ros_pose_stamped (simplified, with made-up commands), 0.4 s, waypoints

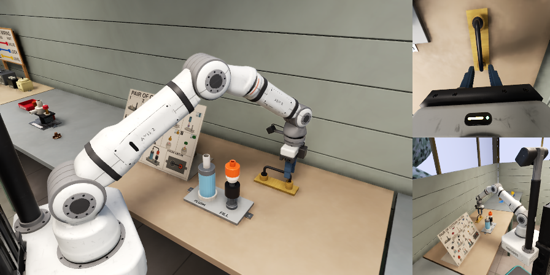R 729 8 79, 0 0 -100, 89 46 0, 32. Base. Camera 97 -591 679, 40 78 -48, 88 -46 -3
pose: {position: {x: 0.7285, y: 0.0080, z: 0.0790}, orientation: {x: -0.521, y: -0.854, z: 0.002, w: 0.001}}
gripper: {position: 0.0318}
base: {forward: 0.0000, left: 0.0000, turn_left: 0.000}

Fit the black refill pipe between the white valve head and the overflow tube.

pose: {position: {x: 0.7285, y: 0.0080, z: 0.0613}, orientation: {x: -0.524, y: -0.851, z: 0.001, w: 0.001}}
base: {forward: -0.0002, left: 0.0000, turn_left: 0.000}
